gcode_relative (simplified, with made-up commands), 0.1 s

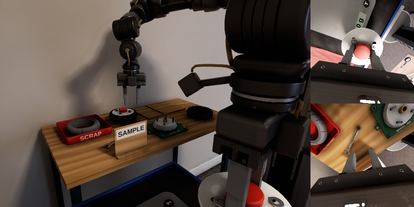R 461 -310 1010, 1 0 -100, -99 15 -1, 38. L 438 303 1069, 0 -1 -100, -89 -45 1, 44. Base. Camera 615 466 1255, -30 -90 -30, -95 31 1

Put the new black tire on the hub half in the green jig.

T1 G91 G1 X-18.9 Y12.1 Z0.0 A0.1 B0.0 C3.8 S37.6
T2 G91 G1 X0.0 Y0.0 Z0.0 A0.0 B0.0 C0.0 S34.0
